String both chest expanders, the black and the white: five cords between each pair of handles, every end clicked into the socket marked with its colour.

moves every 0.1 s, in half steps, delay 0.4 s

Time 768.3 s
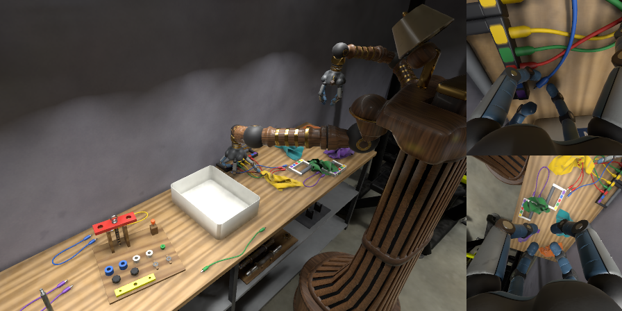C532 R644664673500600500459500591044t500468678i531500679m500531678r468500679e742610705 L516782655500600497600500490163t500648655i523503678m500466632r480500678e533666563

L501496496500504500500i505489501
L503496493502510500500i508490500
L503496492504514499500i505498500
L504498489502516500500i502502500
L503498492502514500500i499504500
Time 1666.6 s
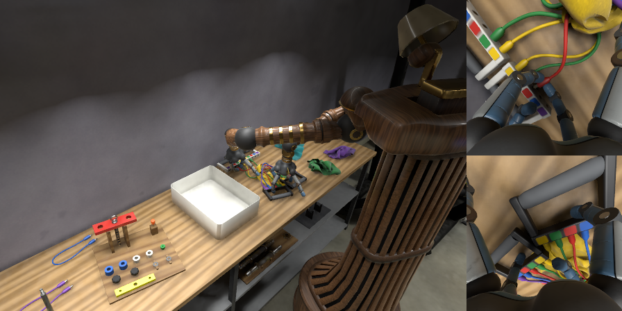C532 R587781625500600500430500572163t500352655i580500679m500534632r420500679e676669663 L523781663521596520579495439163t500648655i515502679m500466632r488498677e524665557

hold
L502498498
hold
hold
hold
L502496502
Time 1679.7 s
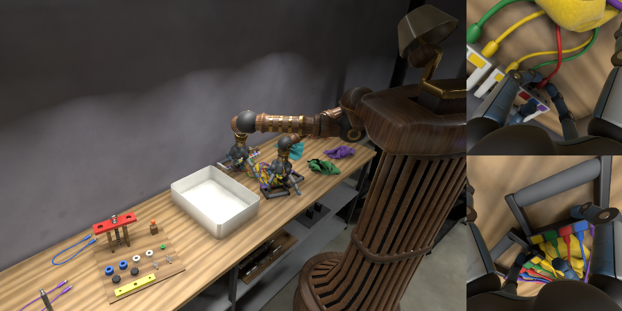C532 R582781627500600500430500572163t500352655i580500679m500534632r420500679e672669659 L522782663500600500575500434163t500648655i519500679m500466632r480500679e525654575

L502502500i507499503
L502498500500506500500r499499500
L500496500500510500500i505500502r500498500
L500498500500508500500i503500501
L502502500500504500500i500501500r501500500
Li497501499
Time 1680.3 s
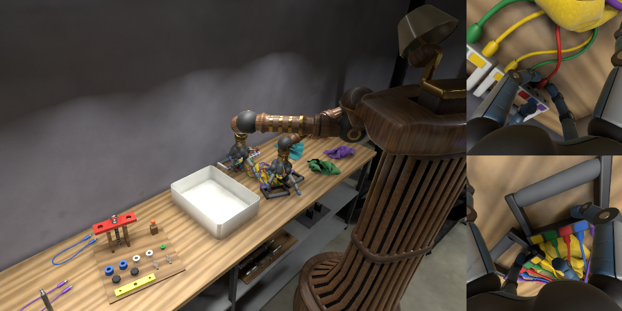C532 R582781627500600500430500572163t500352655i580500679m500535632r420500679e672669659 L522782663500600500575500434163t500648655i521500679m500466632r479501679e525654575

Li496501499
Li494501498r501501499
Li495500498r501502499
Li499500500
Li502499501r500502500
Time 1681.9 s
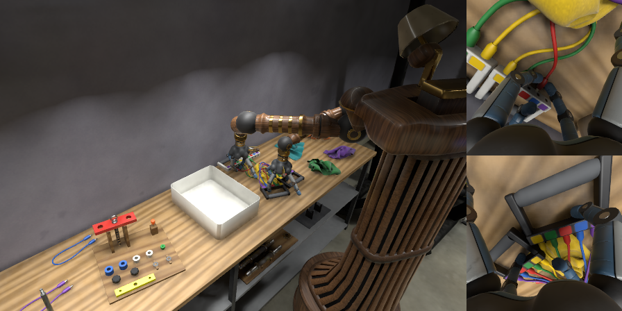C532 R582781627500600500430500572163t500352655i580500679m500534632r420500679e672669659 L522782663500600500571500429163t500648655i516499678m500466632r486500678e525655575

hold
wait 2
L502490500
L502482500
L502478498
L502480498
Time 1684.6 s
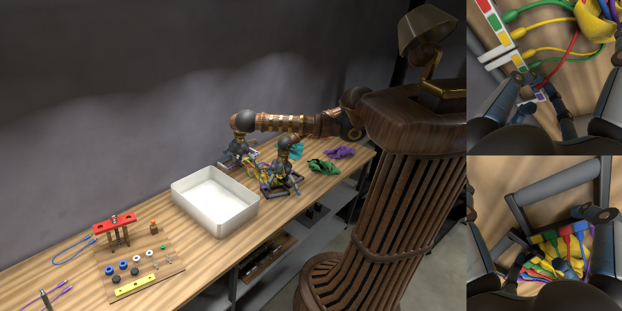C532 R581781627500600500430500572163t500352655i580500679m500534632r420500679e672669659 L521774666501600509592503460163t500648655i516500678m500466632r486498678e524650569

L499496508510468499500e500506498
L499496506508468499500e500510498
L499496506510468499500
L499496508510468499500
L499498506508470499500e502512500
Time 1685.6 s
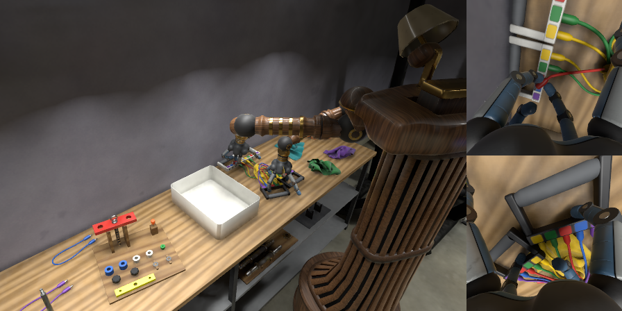C532 R581781627500600500430500572163t500352655i580500679m500534632r420500679e672669659 L519773672494597523598501522163t500648655i515501678m500466632r486498678e523653564

L502496498
hold
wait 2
L502500502500492498500
L502502502499488496500
L504502501502490498500
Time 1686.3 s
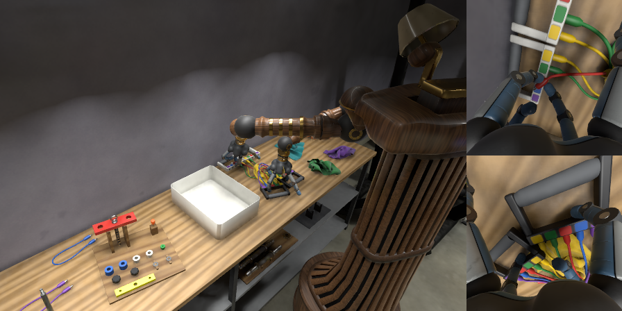C532 R582781627500600500430500572163t500352655i580500679m500534632r420500679e672669659 L519775672494597524597500524163t500648655i515501678m500466632r486498678e523654564

L504502499504494499500
L502502500504498501500
L502504498504500501500e501506504
L502506498
L502508498504500501500
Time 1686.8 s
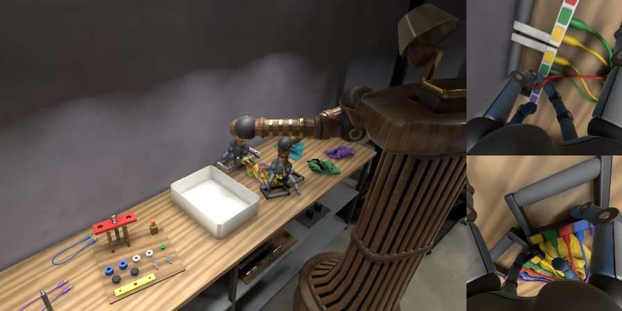C532 R582781627500600500430500572163t500352655i580500679m500534632r420500679e672669659 L519776672494597524595498531163t500648655i515501678m500466632r486498678e523656564

L502508498
L502508498
hold
Lr505501498
L504506497
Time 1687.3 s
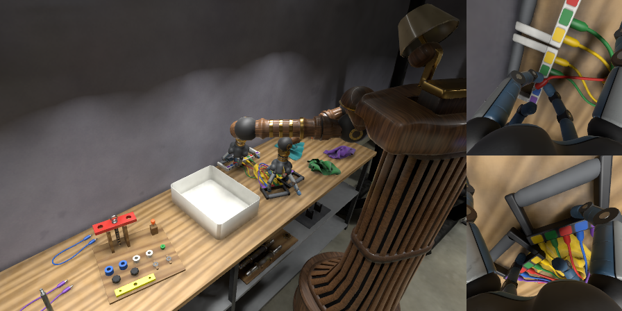C532 R582781627500600500430500572163t500352655i580500679m500534632r420500679e672669659 L519776672493596528595498531163t500648655i516501679m500466632r487498677e523656562

hold
L504504497500500500500
L504500497
L504496497
L504490497
L504488497
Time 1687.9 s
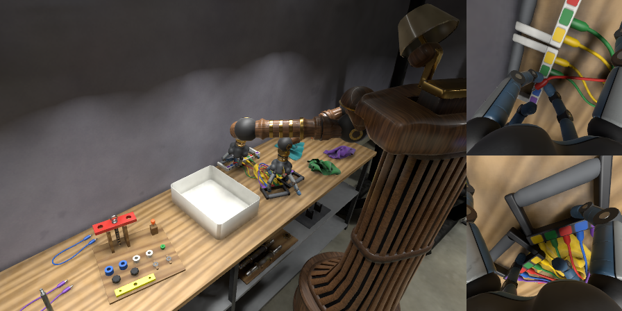C532 R582781627500600500430500572163t500352655i580500679m500534632r420500679e672669659 L519777673493596528595498531163t500648655i516501679m500466632r487498677e523657562

L502490498
hold
hold
hold
hold
hold
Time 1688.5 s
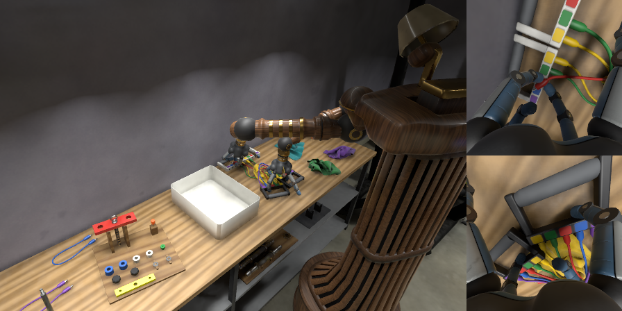C532 R582781627500600500430500572163t500352655i580500679m500534632r420500679e672669659 L519775672493596528595498531163t500648655i516501679m500466632r486498678e523656561

hold
hold
Li484499490r516502490
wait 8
L505496495498510500500
L507496491498520500500
L508496489496528501500
L512496486494534501500e501496504
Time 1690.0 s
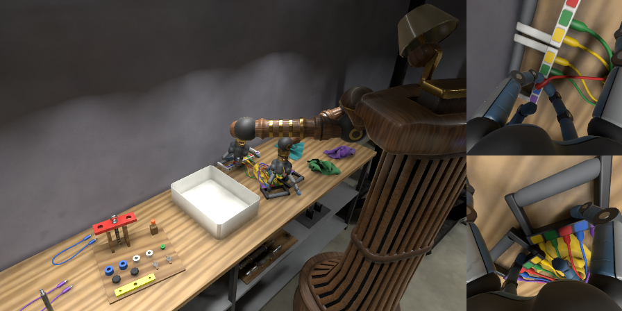C532 R582781627500600500430500572163t500352655i580500679m500534632r420500679e672669659 L519775672493596528595498531163t500648655i515501678m500466632r487498677e523656561

L512496486494538503500e499492510
L512496486494538503500e501500504
L514496486494538501500e501502506
L512494486494538501500
L512498486494538501500
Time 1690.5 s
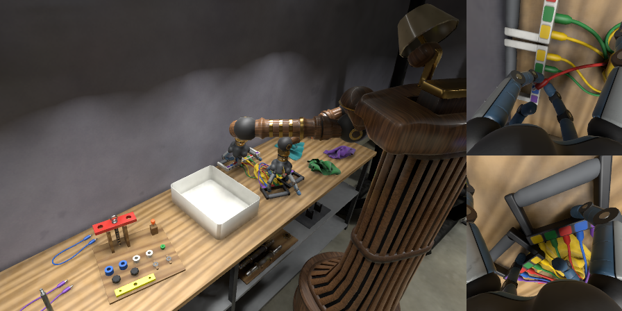C532 R581781627500600500430500572163t500352655i580500679m500534632r420500679e672669659 L520775670498597526599499511163t500648655i515501678m500466632r487498677e523654561

L512496486494538501500
L512496486494538501500
L512496486494538501500e502502514
L512496486494538501500e502498514
L512498486494536503500
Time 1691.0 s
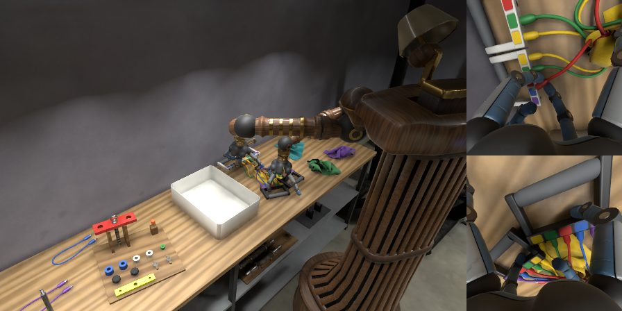C532 R582781627500600500430500572163t500352655i580500679m500534632r420500679e672669659 L523774666505598520596500474163t500648655i515501678m500466632r487498677e523653561

L510510488496528503500
L507522493496520501500
L503526495498510500500
L504522497
L504512497500500500500
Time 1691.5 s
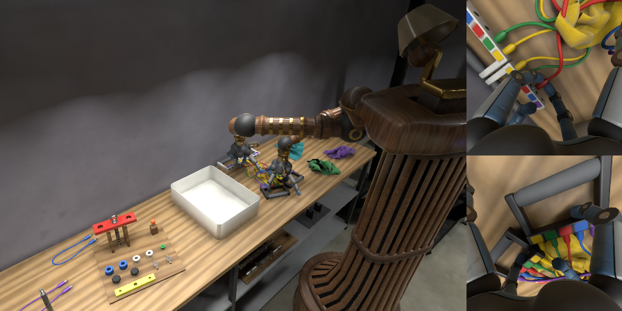C532 R582781627500600500430500572163t500352655i580500679m500534632r420500679e672669659 L526774662510599512581500441163t500648655i515501678m500466632r487498677e523652563

Rr501500500
hold
hold
hold
hold
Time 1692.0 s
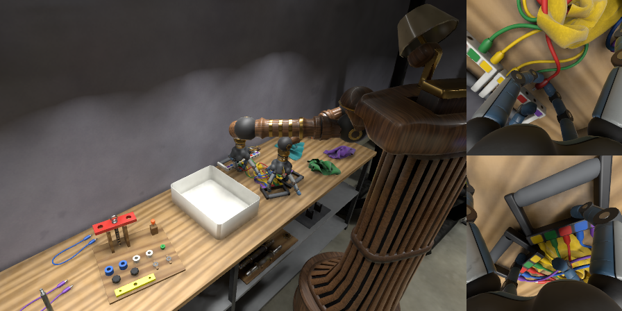C532 R581781627500600500430500572163t500352655i580500679m500534632r420500679e672669659 L527780661511599510575498434163t500648655i515501678m500466632r487498677e523657564

hold
L498498502504502497500
L493498505507502493500
L491500505509502491500
L489502506507502491500
L491500505e503516508
L495500507
R504498499 L501498504502500500500
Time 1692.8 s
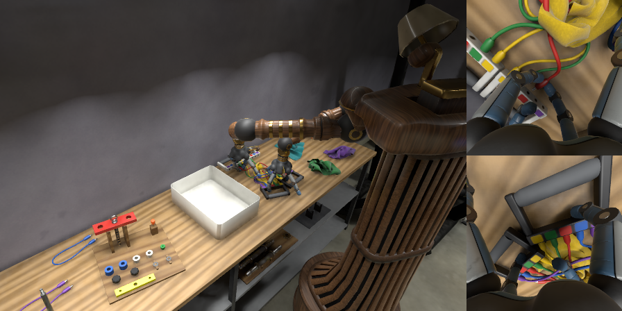C532 R582781627500600500430500572163t500352655i580500679m500534632r420500679e672669659 L526780662513598512574498433163t500648655i515501678m500466632r487498677e523658563

hold
hold
hold
hold
hold
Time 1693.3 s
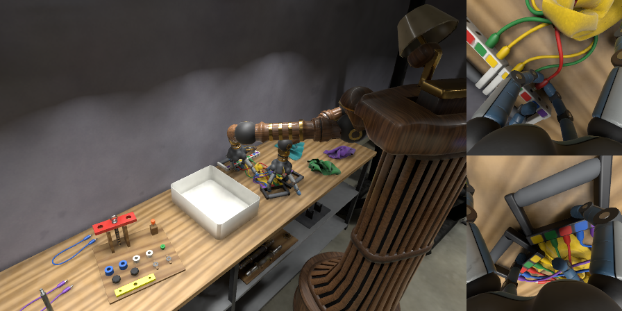C532 R582781627500600500430500572163t500352655i580500679m500534632r420500679e672669659 L524781664518597515574497433163t500648655i515501678m500466632r487498677e524662563

hold
L500496500
L496496501
L498498502
L500498502
L500496502
L498496502
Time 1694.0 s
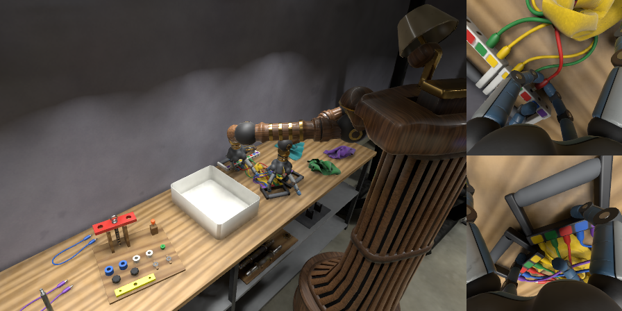C532 R582781627500600500430500572163t500352655i580500679m500534632r420500679e672669659 L524781664518597515574497433163t500648655i515501678m500466632r487498677e524662562

hold
L500498500
hold
hold
hold
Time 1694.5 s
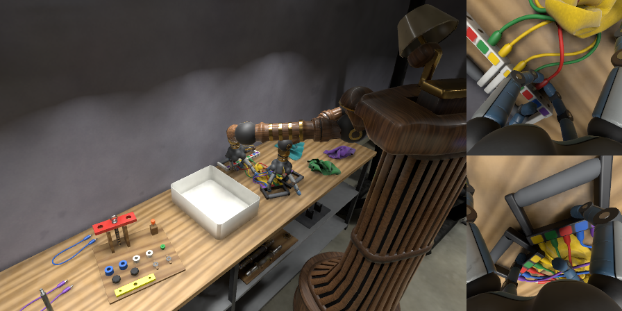C532 R582781627500600500430500572163t500352655i580500679m500534632r420500679e672669659 L523781665518597515574497433163t500648655i515502678m500466632r487498677e524662563

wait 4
L500496500
L498496502
L498498502
L498498502
hold
hold
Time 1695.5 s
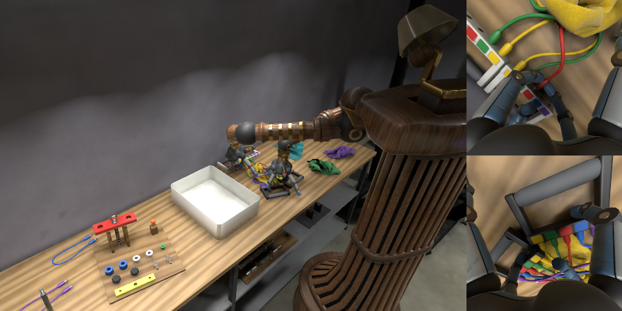C532 R582781627500600500430500572163t500352655i580500679m500534632r420500679e672669659 L523781666518597515574497433163t500648655i515502678m500466632r487499677e524662563

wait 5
L498496502
L497496505500498502500
hold
L499496504
hold
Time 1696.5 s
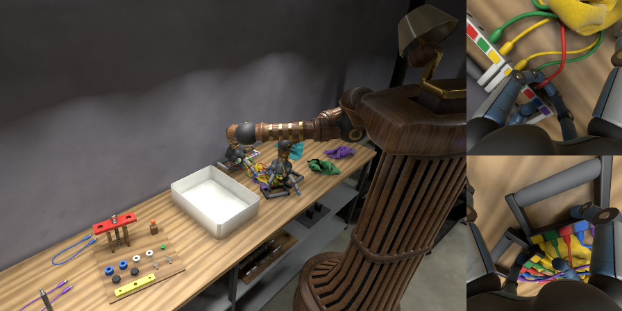C532 R582781627500600500430500572163t500352655i580500679m500534632r420500679e672669659 L522781666518597515574497433163t500648655i515504678m500466632r487500677e524663564

hold
hold
hold
hold
hold
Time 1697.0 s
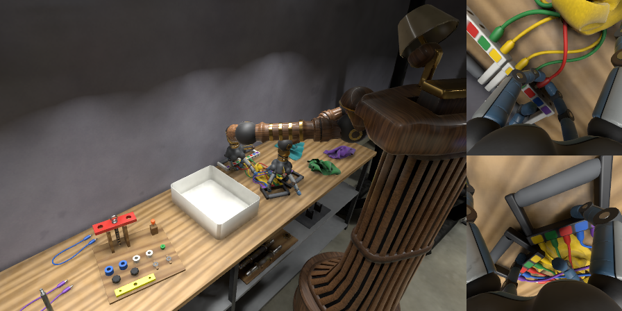C532 R582781627500600500430500572163t500352655i580500679m500534632r420500679e672669659 L522781667518597515575497434163t500648655i515506678m500466632r487502677e524663565

hold
L497496505
L497496507502498500500
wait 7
L497496505
L495496507
hold
hold
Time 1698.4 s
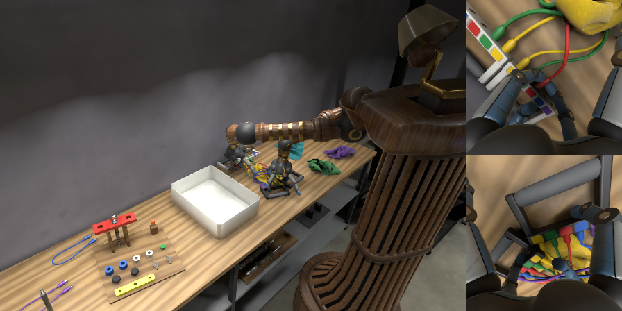C532 R582781627500600500430500572163t500352655i580500679m500534632r420500679e672669659 L521781667518597516575497434163t500648655i515506678m500466632r487503677e524663565

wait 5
L502496500
L507496495
L505496495
hold
hold
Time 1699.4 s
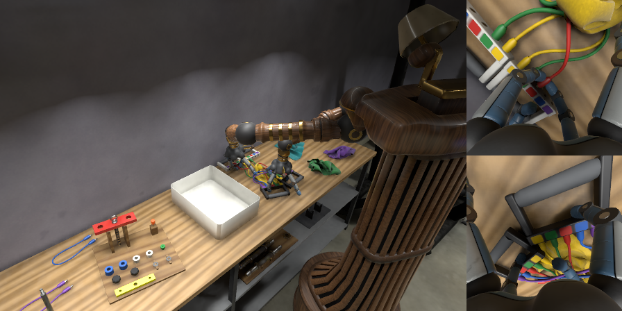C532 R582781627500600500430500572163t500352655i580500679m500534632r420500679e672669659 L521781668518597516575497434163t500648655i515507678m500466632r487504677e525663565

Li504492502r492500501
Li505488503
Li507487503r492500500
Li508488503
Li507494503r500500499
Li506500503r502500500
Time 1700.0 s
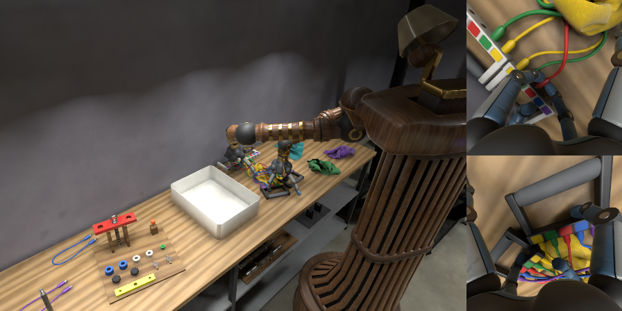C532 R582781627500600500430500572163t500352655i580500679m500534632r420500679e672669659 L522781667518597516575497434163t500648655i516504678m500466632r486501677e524663564

L504498501i505507502r503500500
Li503513501
Li501513500
Ri499500500 Li497512498
Li495506497
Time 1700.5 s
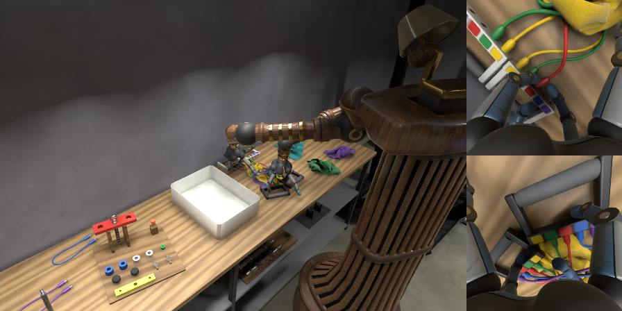C532 R582781627500600500430500572163t500352655i580500679m500534632r420500679e672669659 L521781667518597516575497434163t500648655i519494680m500466632r479501677e524663564

Li492497496
Li492487496
hold
L509498493i498488499
L514498486498502502500i502489502e500494500
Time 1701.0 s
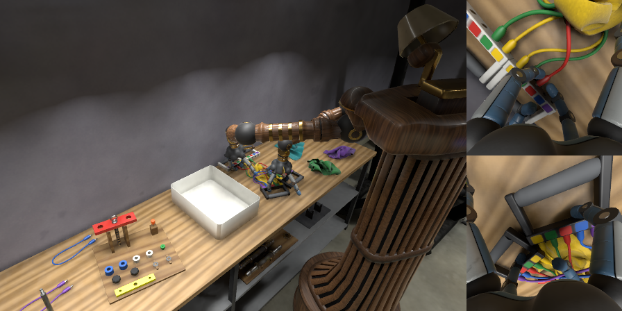C532 R582782627500600500430500572163t500352655i580500679m500535632r420500679e672669659 L522781667518597516575497434163t500648655i519510679m500466632r482501677e524663564

L516498485491506509500i505493504r501501499e501478520
L517498489487510518500i508503505e502468542
L518500495485510520500i509513505e505472550
L514500496487510518500i510513504e507480546
L508500497492506511500i507513501e505490536
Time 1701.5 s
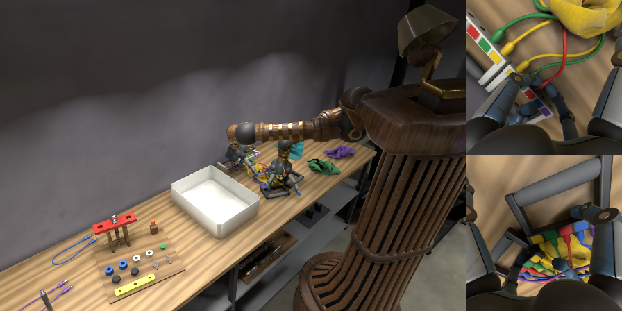C532 R582781627500600500430500572163t500352655i580500679m500535632r420500679e672669659 L523781665516598515575498434163t500648655i515491678m500466632r481500677e524660565

Li499506498r500499501
Li496500497r500499502
Ri501500500 Li494495498
hold
hold
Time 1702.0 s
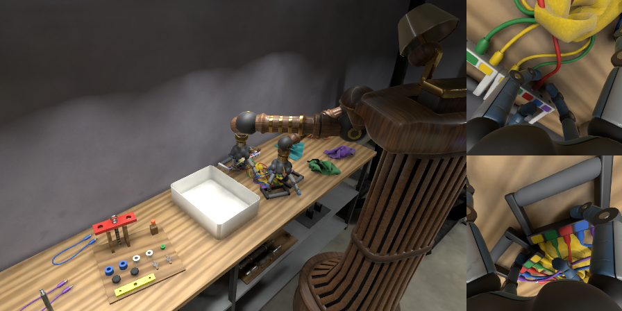C532 R582782627500600500430500572163t500352655i579500679m500535632r420500679e672669659 L525781664503600504570501429163t500648655i523502682m500466632r482501677e525654573

hold
hold
hold
L506498497500498500500
L510498497500494500500
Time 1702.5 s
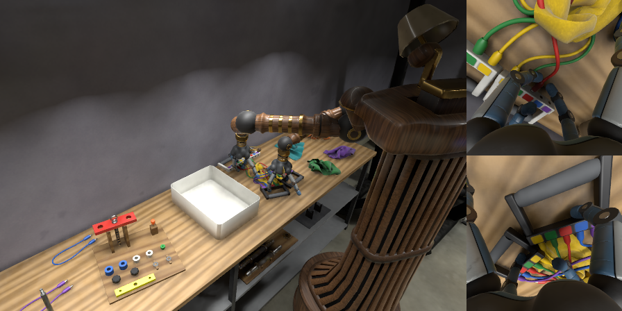C532 R582782627500600500430500572163t500352655i580500679m500534632r420500679e672669659 L525781664503600503570500429163t500648655i517500679m500466632r482500679e525654573

L511498494500494500500
L509498495500494500500i501500500
hold
hold
hold
Li491500498r508500499
